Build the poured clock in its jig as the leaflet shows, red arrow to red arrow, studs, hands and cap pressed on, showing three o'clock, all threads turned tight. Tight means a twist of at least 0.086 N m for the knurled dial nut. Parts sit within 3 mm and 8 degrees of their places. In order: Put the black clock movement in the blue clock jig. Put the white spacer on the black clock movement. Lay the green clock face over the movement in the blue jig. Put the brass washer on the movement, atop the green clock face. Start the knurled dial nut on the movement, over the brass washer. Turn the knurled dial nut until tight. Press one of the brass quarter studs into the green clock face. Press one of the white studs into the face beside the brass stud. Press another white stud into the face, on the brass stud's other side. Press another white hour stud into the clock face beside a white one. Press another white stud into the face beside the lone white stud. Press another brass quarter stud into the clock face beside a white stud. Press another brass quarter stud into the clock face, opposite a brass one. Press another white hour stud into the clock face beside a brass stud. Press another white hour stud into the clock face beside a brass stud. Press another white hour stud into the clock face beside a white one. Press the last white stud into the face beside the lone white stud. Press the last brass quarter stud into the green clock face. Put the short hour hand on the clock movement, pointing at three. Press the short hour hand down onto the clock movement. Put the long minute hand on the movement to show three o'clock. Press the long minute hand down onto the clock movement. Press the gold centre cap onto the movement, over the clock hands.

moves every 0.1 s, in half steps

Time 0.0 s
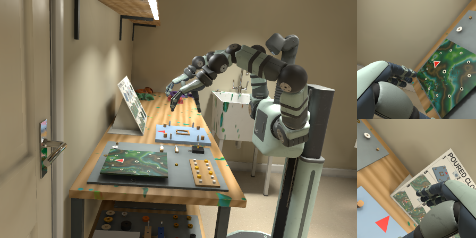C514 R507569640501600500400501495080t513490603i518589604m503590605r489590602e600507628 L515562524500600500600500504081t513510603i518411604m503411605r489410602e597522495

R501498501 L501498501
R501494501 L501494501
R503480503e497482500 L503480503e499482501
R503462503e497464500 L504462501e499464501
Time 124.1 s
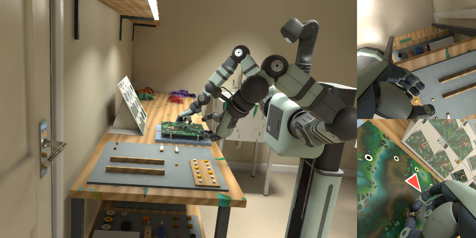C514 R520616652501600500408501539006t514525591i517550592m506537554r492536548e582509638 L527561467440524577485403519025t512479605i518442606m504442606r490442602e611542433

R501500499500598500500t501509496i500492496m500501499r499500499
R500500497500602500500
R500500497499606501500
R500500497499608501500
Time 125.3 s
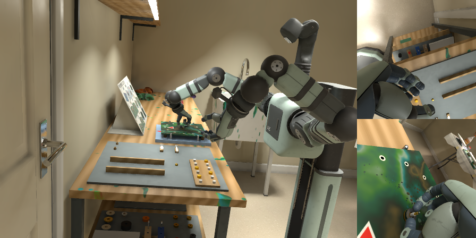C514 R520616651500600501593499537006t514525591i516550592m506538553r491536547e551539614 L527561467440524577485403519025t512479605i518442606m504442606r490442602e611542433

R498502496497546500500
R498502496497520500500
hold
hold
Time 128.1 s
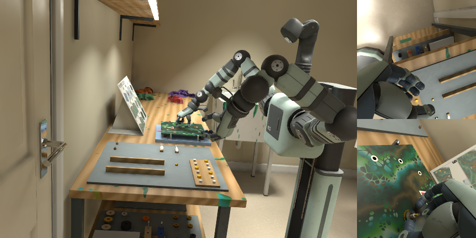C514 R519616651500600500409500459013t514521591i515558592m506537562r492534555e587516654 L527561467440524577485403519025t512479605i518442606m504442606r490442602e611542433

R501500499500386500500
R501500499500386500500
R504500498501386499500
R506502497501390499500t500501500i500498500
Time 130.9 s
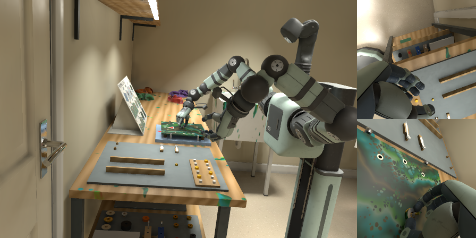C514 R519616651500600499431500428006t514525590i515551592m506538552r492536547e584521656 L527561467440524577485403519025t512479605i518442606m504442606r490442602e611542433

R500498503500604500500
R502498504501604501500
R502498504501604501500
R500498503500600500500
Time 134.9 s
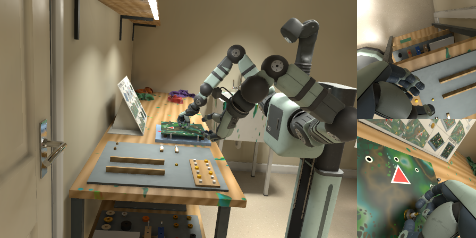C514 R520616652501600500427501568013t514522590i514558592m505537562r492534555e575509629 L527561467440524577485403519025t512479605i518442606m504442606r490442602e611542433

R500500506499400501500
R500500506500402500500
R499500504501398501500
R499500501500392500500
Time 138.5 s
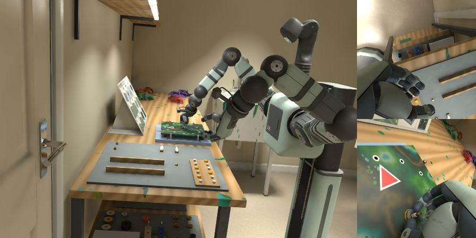C514 R520616652500600500473500596006t513525591i515551592m505538552r492536547e569513622 L527561467440524577485403519025t512479605i518442606m504442606r490442602e611542433

R503500500500518500500
hold
hold
R503500500500510500500t504511495i502490495
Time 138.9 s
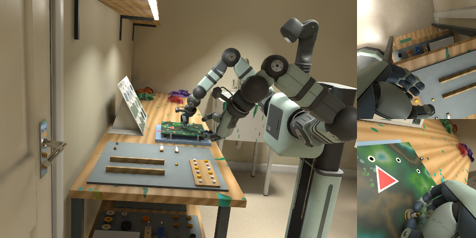C514 R520616652500600500478500598006t513525591i515551592m505538552r492536547e568513620 L527561467440524577485403519025t512479605i518442606m504442606r490442602e611542433

R503500500500524500500t504516491i503485491m500500501
R503500500499536499500t504518490i503484490
R504500498497544500500t504519490i503483490
R504500498499538501500
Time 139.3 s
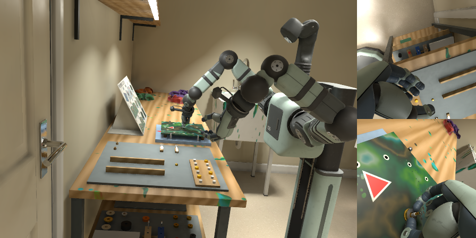C514 R520616652500600500506500600006t513526591i516551593m505538553r492536547e565516618 L527561467440524577485403519025t512479605i518442606m504442606r490442602e611542433

R504502498500528500500i502483489m500500499
R504502498500516500500
hold
hold
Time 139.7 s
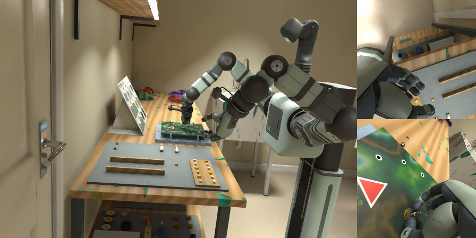C514 R521616652500600500516500599006t513526591i516551593m505538552r492536547e563518617 L527561467440524577485403519025t512479605i518442606m504442606r490442602e611542433

R503502500499506499500
R503502500499516499500
R503502500500526500500
R504502498500530500500
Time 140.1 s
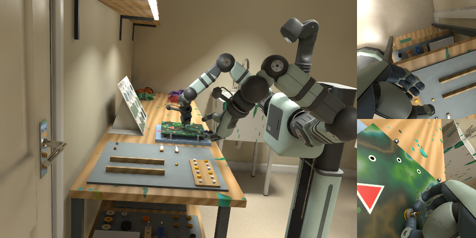C514 R521616652500600501530499595005t513526591i516551593m505538552r492536547e562520617 L527561467440524577485403519025t512479605i518442606m504442606r490442602e611542433

R503502500497528500500
R503502500497520500500
R503502500500510500500
hold
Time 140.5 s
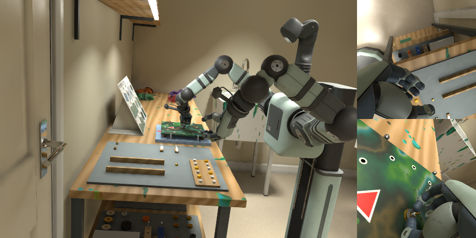C514 R521616652500600500541500591005t513526591i516551593m505538552r492536547e560523617 L527561467440524577485403519025t512479605i518442606m504442606r490442602e611542433

Rt505518489
hold
R503502500500502500500
R503502500500512500500
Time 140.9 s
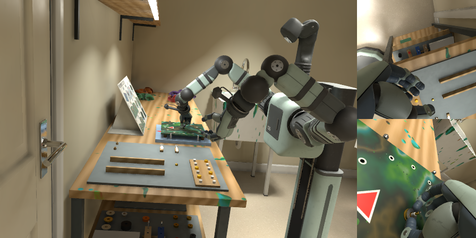C514 R521616651500600501543500590005t513526591i516551593m505538552r492536547e560523616 L527561467440524577485403519025t512479605i518442606m504442606r490442602e611542433

R503502500499522499500
R503502500497534500500
R501502499499542501500
R501502499500540500500
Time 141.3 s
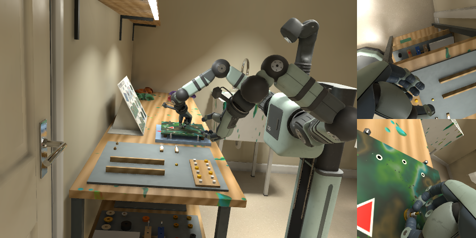C514 R521616651500600500565500576005t513526591i516551593m505538552r492536547e557527616 L527561467440524577485403519025t512479605i518442606m504442606r490442602e611542433

R501502499500530500500t506518489
hold
R503502500499504499500
hold
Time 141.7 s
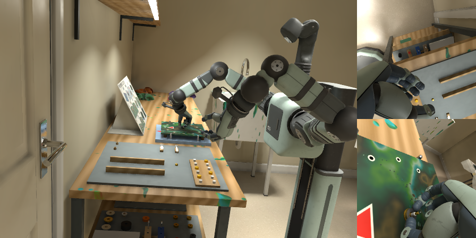C514 R521616651500600500573500569005t514526591i517551593m505538552r492536547e555530615 L527561467440524577485403519025t512479605i518442606m504442606r490442602e611542433

hold
R503502500499510501500
R501502499499524501500
R501502499500536500500
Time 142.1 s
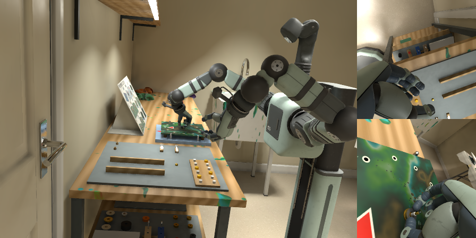C514 R521616651500600500580500559005t514526591i517551593m505538552r492536547e554532615 L527561467440524577485403519025t512479605i518442606m504442606r490442602e611542433

R501502499500544500500
R501502499499538499500
R501502499497528500500
R501502499499516501500
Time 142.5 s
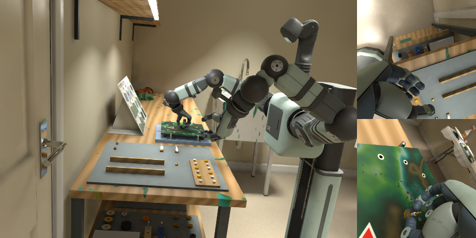C514 R520616651500600500593500538005t514526591i517551593m505538552r492536547e551540614 L527561467440524577485403519025t512479605i518442606m504442606r490442602e611542433

hold
hold
hold
R501502499500508500500
R501502499500516500500
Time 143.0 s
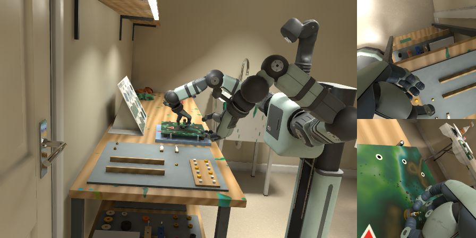C514 R520616651500600500594500535005t514526591i517551593m505538552r492536547e551541614 L527561467440524577485403519025t512479605i518442606m504442606r490442602e611542433

R500502500500520500500t507518489i502483489
R500502500499520499500
hold
R501502499499504501500
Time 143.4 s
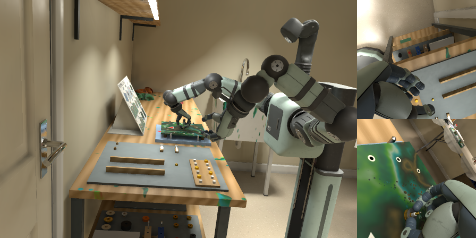C514 R520616651501600500597499523006t514526591i516551593m505538552r492536547e549544614 L527561467440524577485403519025t512479605i518442606m504442606r490442602e611542433

hold
hold
R501502499500510500500
R500502497500520500500
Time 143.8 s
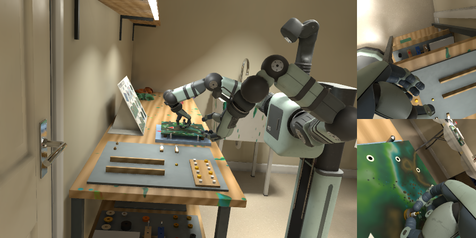C514 R520616651500600500598500519006t514526591i516551593m505538552r492536547e549544614 L527561467440524577485403519025t512479605i518442606m504442606r490442602e611542433

R499502499499524499500
R500502500499524499500
R501502499
hold
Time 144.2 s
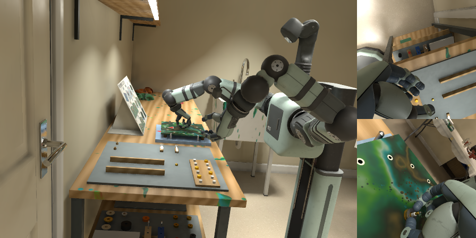C514 R520616651500600500600500505006t514526591i516551593m505538552r492536547e549548615 L527561467440524577485403519025t512479605i518442606m504442606r490442602e611542433

R501502499499502501500
hold
hold
R501502499500512500500
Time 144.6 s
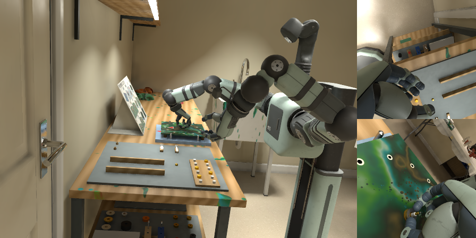C514 R520616651500600500600500504006t514526591i516551593m505538552r492536547e549547615 L527561467440524577485403519025t512479605i518442606m504442606r490442602e611542433

R500502497500524500500
R499502499499536499500e498516517
R499502499499544499500e503508530
R500502497500540500500
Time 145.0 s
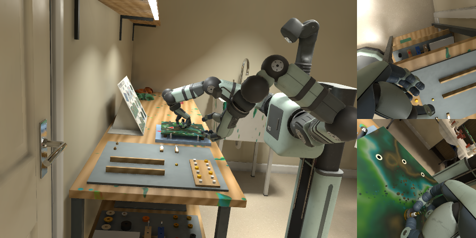C514 R520616651501600500598499480006t514526591i516551593m505538552r492536547e549549619 L527561467440524577485403519025t512479605i518442606m504442606r490442602e611542433

R500502497499530501500e504500522
R500502497499516501500
hold
R500502497500502500500
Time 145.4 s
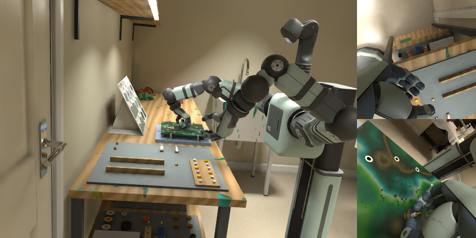C514 R520616651500600500594500467006t514526591i516551592m505538552r492536547e550548622 L527561467440524577485403519025t512479605i518442606m504442606r490442602e611542433

hold
Rt507515493i502487493
R501500499500504500500t502505498i500495498
R500498500500506500500t499500500i499500500e502496507
R501498501499498501500t498499500i498501500
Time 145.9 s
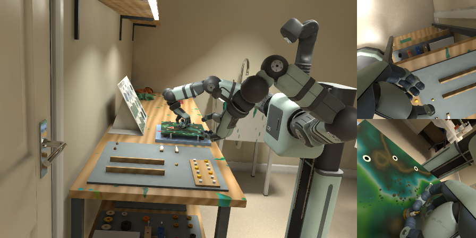C514 R520616650501600500594500465006t515526591i516551593m505538552r492536547e550548623 L527561467440524577485403519025t512479605i518442606m504442606r490442602e611542433

R501498501499486501500t499498500i499501500
R503500503500468500500i500502500
R503500503501450501500t500496500i500504500
R506498503501424501500t500496500i499507500m500499503r500499502
